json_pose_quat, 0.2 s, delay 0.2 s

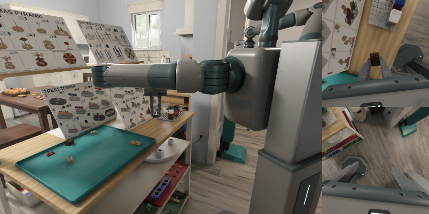R 460 -389 305, 0 0 -100, 0 -100 0, 128. L 519 263 91, 0 0 -100, -49 -87 0, 31. Base. Camera -431 671 458, 87 -40 -30, -42 -91 -1
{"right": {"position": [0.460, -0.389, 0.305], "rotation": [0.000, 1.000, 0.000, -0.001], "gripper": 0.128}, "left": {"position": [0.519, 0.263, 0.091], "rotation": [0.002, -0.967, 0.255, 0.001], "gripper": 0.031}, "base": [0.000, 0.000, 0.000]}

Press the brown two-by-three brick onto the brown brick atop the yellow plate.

{"left": {"position": [0.580, 0.162, 0.105], "rotation": [0.002, -0.939, 0.344, 0.000], "gripper": 0.000}}
